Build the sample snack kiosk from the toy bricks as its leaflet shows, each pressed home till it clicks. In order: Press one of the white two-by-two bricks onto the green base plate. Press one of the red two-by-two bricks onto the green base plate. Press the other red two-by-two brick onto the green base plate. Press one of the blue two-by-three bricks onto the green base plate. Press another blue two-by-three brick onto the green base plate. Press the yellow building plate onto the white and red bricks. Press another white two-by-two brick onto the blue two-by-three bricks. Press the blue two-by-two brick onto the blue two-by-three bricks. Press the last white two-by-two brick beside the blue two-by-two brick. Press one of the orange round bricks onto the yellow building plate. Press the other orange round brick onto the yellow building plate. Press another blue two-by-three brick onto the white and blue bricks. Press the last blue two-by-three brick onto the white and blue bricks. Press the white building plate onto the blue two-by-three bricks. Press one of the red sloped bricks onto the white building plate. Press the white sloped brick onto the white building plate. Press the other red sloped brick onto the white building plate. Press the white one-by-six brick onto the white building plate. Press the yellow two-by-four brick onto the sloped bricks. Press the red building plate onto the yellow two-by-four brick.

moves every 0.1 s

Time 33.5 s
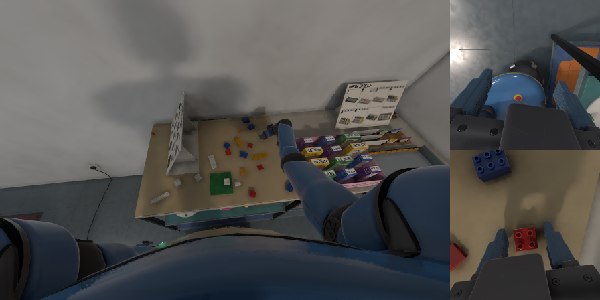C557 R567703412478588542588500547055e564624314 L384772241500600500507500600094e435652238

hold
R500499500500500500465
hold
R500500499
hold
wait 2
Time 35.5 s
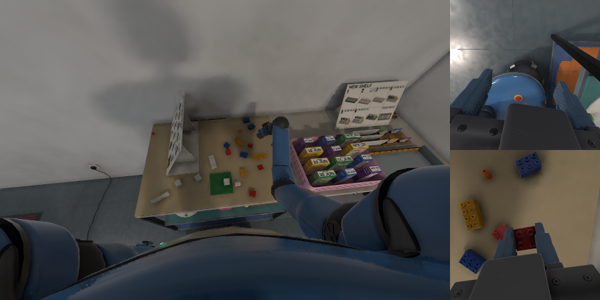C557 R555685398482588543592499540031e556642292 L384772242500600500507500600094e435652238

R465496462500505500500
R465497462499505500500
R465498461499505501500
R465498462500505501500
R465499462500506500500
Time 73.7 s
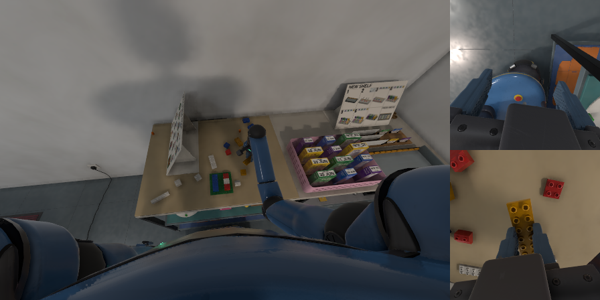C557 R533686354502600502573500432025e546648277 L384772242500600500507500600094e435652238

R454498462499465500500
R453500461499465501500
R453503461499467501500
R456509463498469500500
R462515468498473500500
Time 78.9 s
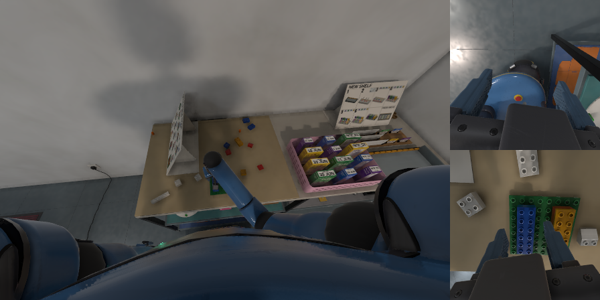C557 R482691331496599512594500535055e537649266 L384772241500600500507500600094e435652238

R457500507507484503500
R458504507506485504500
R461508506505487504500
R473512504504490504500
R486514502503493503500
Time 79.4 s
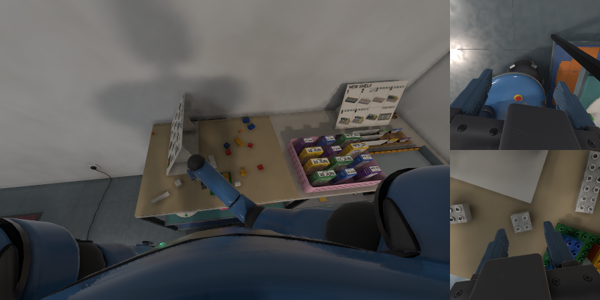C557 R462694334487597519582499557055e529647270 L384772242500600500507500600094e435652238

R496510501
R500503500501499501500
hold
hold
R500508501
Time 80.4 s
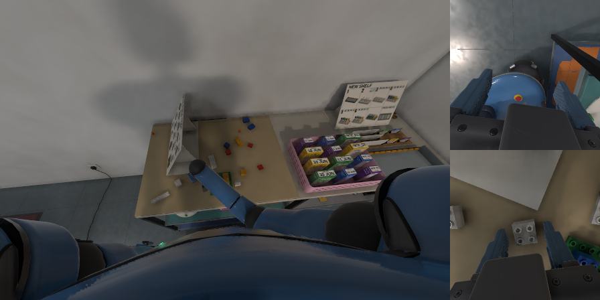C557 R460704335484597521579500561055e529647269 L384772242500600500507500600094e435652238

hold
hold
R501500500500500500465
hold
hold
hold
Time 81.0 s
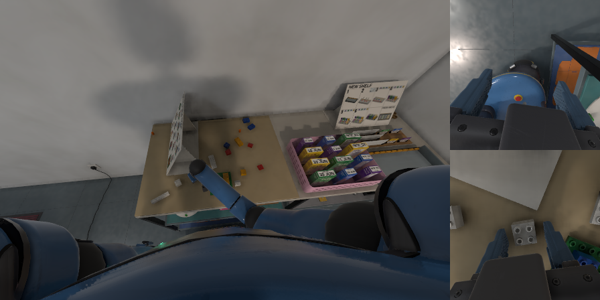C557 R460704335484597521579500561055e529647269 L384772242500600500507500600094e435652238

hold
hold
hold
hold
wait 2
R500490500
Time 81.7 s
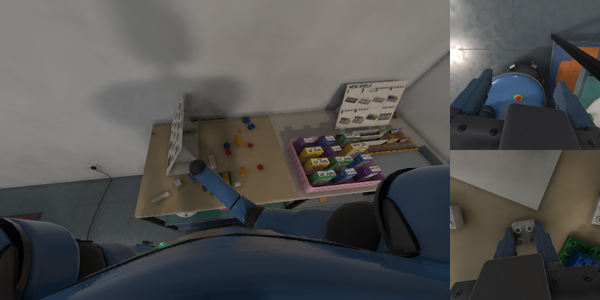C557 R460704335484597521579500561031e529647269 L384772242500600500507500600094e435652238

R501481500500501500500
R505478500500504500500
R511478499500509500500
R520483499500514500500
R528489499500517500500
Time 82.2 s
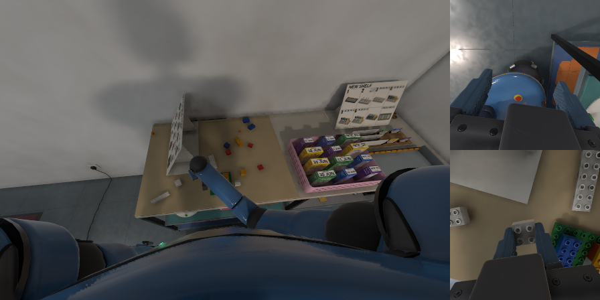C557 R465693334487596523586500551031e532648268 L384772242500600500507500600094e435652238

R531493499500518499500
R530496499499518499500
R529499499500518500500
R528501499500517500500
R521505499500513499500
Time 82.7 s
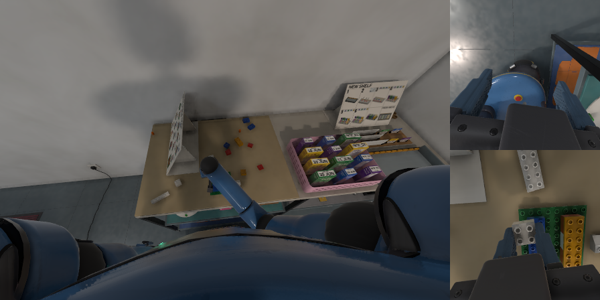C557 R481691334495597525598500519031e539650262 L384772242500600500507500600094e435652238

R512508500500509499500
R504506500500505500500
hold
hold
hold
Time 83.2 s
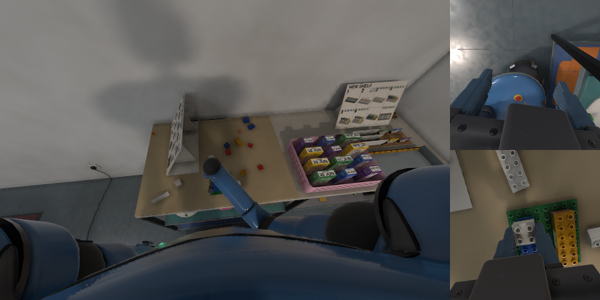C557 R484694334498597526599500510031e540651261 L384772242500600500507500600094e435652238

R500502500
R500505499
R500502499
R500497500
R500499500
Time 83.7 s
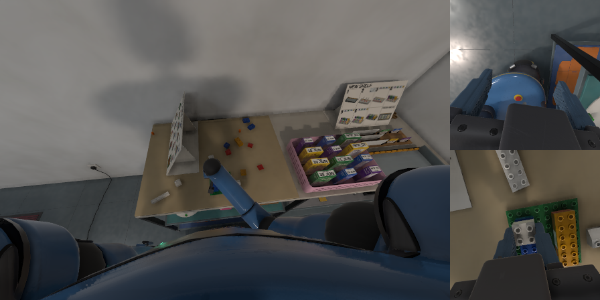C557 R484694333498597526599500510031e540651261 L384772242500600500507500600094e435652238

R500504500
R500505500
R500504500
R500503500
R500503500
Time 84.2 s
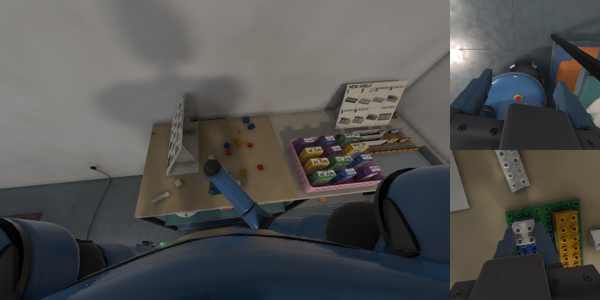C557 R484697334498597526599500510031e540651261 L384772242500600500507500600094e435652238

R500504500
R500506500
R500509500499500499500
R500511500498500499500
hold
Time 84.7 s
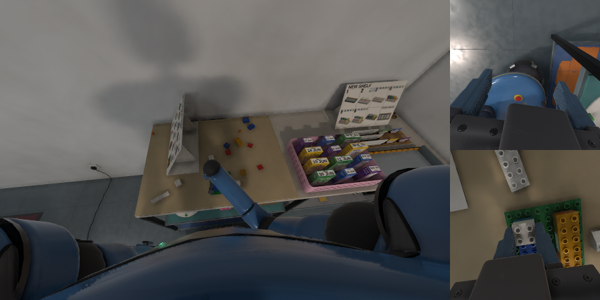C557 R484698334498597526599499510031e540651262 L384772242500600500507500600094e435652239

hold
R500504500499500500514
R500500500500500500500
hold
R500499500
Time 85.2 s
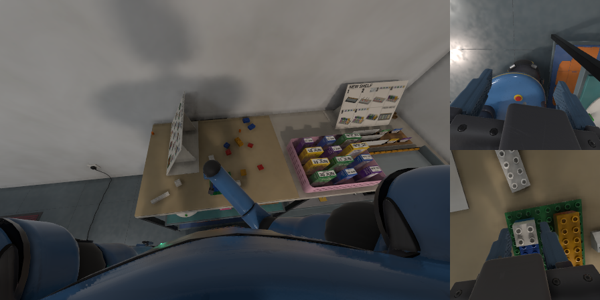C557 R484698333498596526599499510045e541651260 L384772241500600500507500600094e435652238

hold
hold
hold
hold
R500491500500499500500
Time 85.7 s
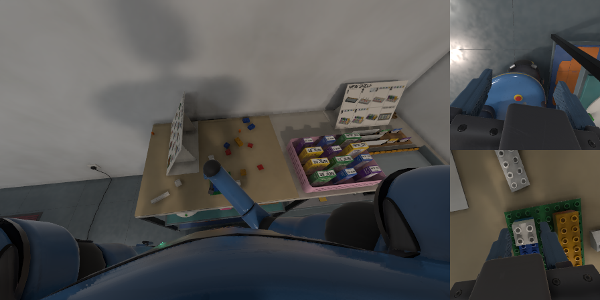C557 R484697334498597526599499510045e540651261 L384772242500600500507500600094e435652239

R500481501499498500500
R501472506499495500500
R502466512499493500500
R506470524499490500500
R510480535500488500500
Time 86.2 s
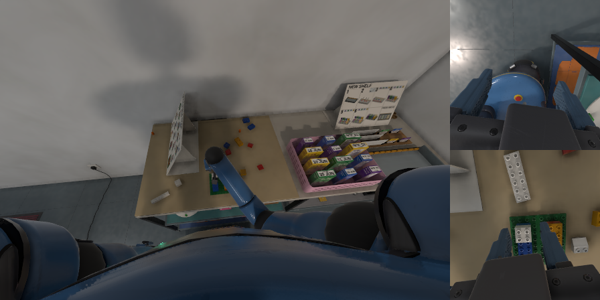C557 R486682342494597524597500524045e537649267 L384772242500600500507500600094e435652239

R513490542500486499500
R515496545500484500500
R515500545500483500500
R515503543500483500500
R514505543501482500500
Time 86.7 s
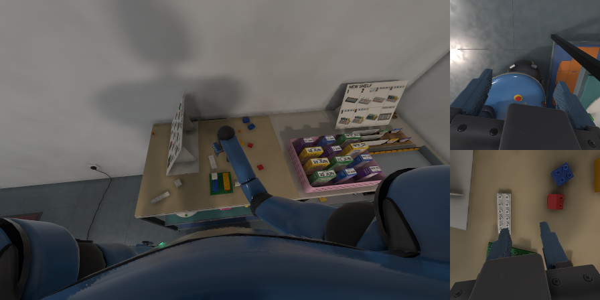C557 R494681366487597521585500553045e535645282 L384772242500600500507500600094e435652238

R514508544501483500500
R515510544501484500500
R514513543501485500500
R512520538501486500500
R510525530500488501500
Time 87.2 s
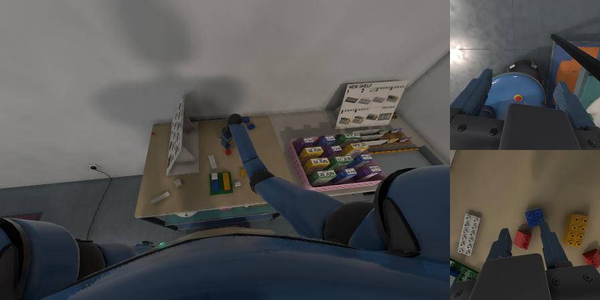C557 R501688386482597517568500574045e535635300 L384772241500600500507500600094e435652238

R507524517500491501500
R503520507501494500500
R500512501
hold
hold
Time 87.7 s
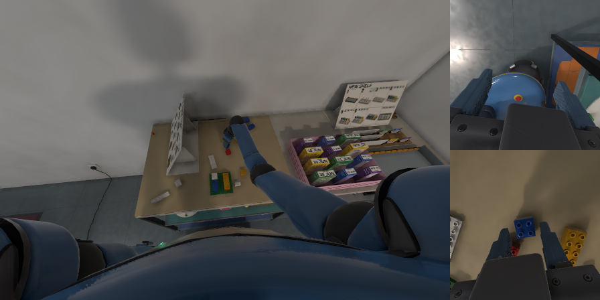C557 R503697391479597515560500580045e536631306 L384772242500600500507500600094e435652239

hold
R499507500
R499514500
R500515500
R500513500
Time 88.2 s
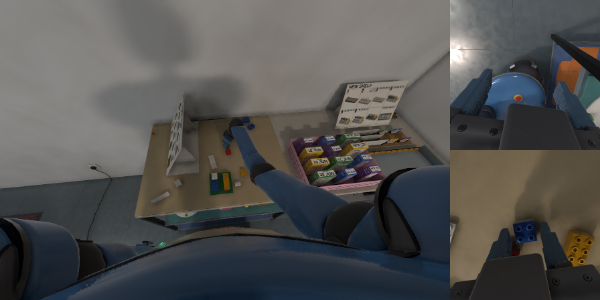C557 R502702391479597515560500580045e535630306 L384772241500600500507500600094e435652238

R500508500
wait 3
R500500499500500500475
hold
hold
R500499500
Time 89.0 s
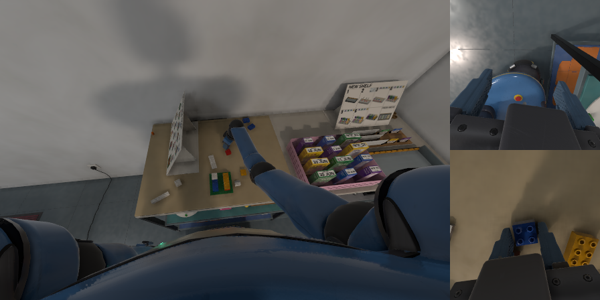C557 R502704391479597516560500580032e535630307 L384772242500600500507500600094e435652238

hold
hold
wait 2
R500491500
R500480499500501500500
R499471494500504500500
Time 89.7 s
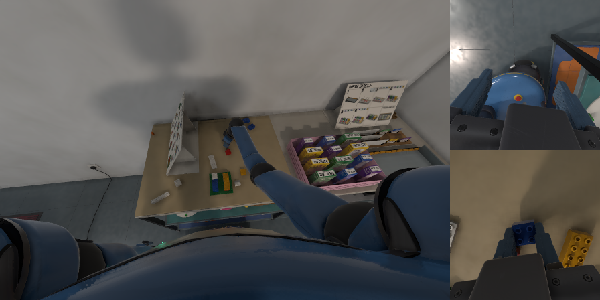C557 R502699391480597516561500579031e536631306 L384772241500600500507500600094e435652238

R497467487500507500500
R493470474500510500500
R490477461499513500500
R488484453499514500500
R487488451500515500500
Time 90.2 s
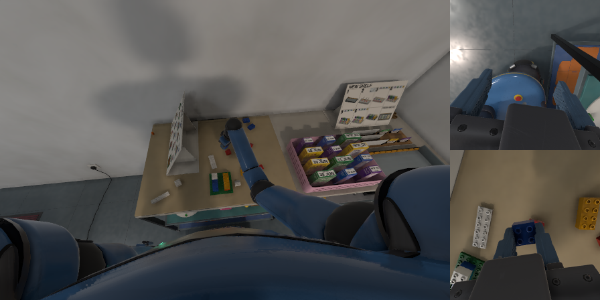C557 R498685375483597520575500566031e536641290 L384772242500600500507500600094e435652238

R487492450500517500500
R487494449499517500500
R487496449499517500500
R487497449499517500500
R487499449499517500500
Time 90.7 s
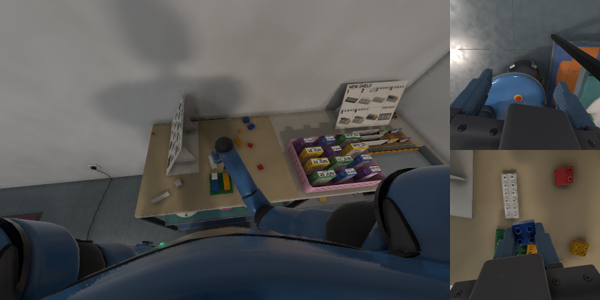C557 R492682351489597524591500542031e538649270 L384772242500600500507500600094e435652238

R487502450499516500500
R488509454500515500500
R490515461500513500500
R494518475499510500500
R497518488499506501500
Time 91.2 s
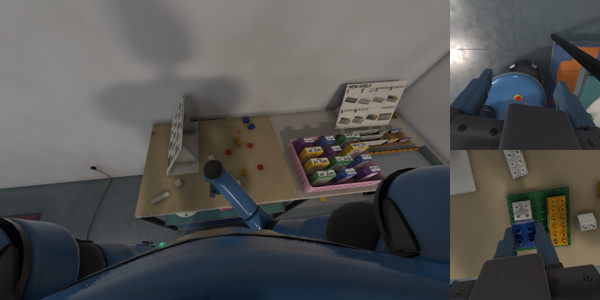C557 R485687326497597526599500513031e543651258 L384772242500600500507500600094e435652239

R499512496500503500500
R499504500500501500500
hold
hold
R501502499
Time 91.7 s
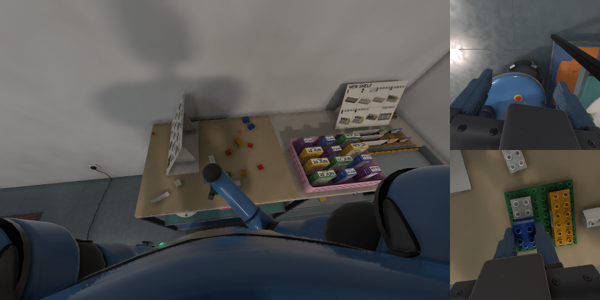C557 R485690325497597525599500511031e543651257 L384772241500600500507500600094e435652238

R501506499
R501509500
R500510500
R500509500
R500507501
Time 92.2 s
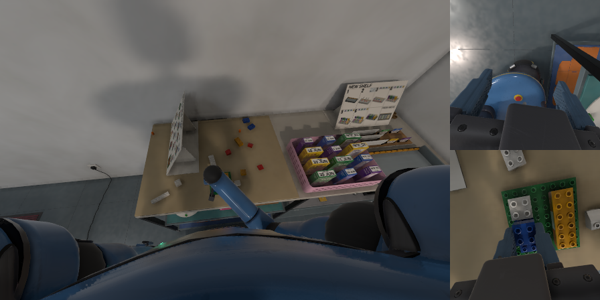C557 R485695325497597525599500511031e544651256 L384772242500600500507500600094e435652238

R500505502
R500503501
R500502500
R500502500
R500504500
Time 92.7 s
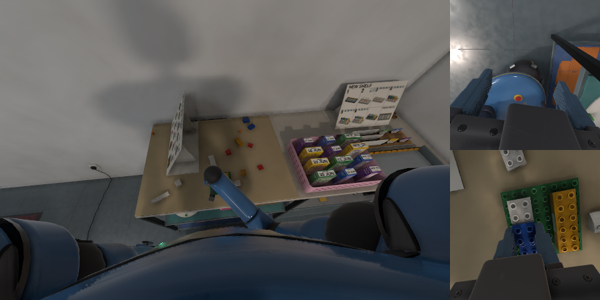C557 R485696325497597525599500511031e544651256 L384772242500600500507500600094e435652238

R500507500
R500510500499500499500
R500512500
hold
hold
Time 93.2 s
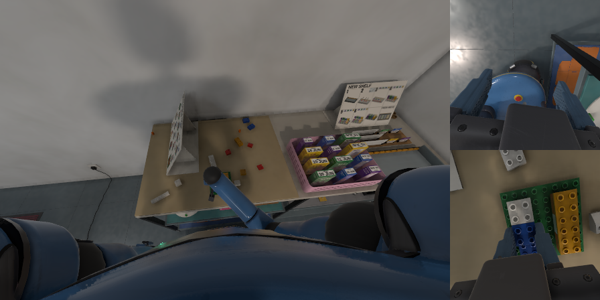C557 R485698326498597526599499511031e544651257 L384772242500600500507500600094e435652239

R500508500
hold
R500508500499500500515
R500504500499500500514
R500500500500500500500
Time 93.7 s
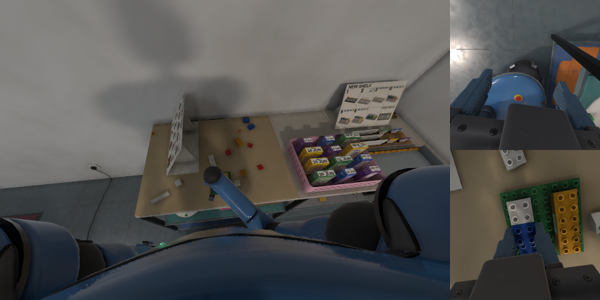C557 R485698326498597525599500511031e544652257 L384772242500600500507500600094e435652239

hold
R500499500
hold
R501499499
hold
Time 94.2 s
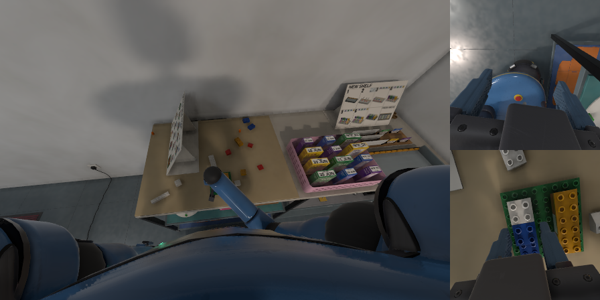C557 R485697326498597525599500511045e544651256 L384772242500600500507500600094e435652239

R500500500
hold
hold
hold
R499490500500499500510
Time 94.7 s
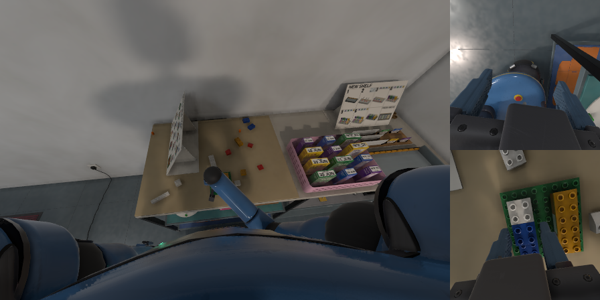C557 R485697325498597525599500511045e544651256 L384772241500600500507500600094e435652238

R497480500500498500500
R488473500500496500500
R477472500499494500500
R462479500499492500500
R451490500500490500500
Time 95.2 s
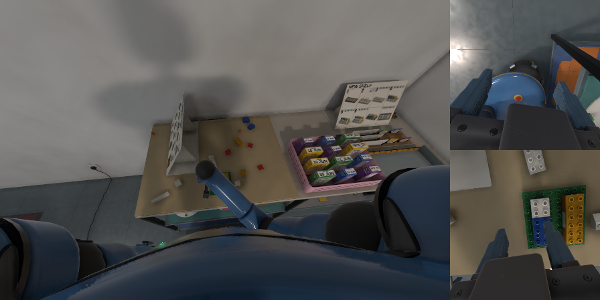C557 R478686326496597525598500518055e537650262 L384772242500600500507500600094e435652239

R446498499501489500500
R445502499501488501500
R445505499500487501500
R447509500500487501500
R451515501500489501500
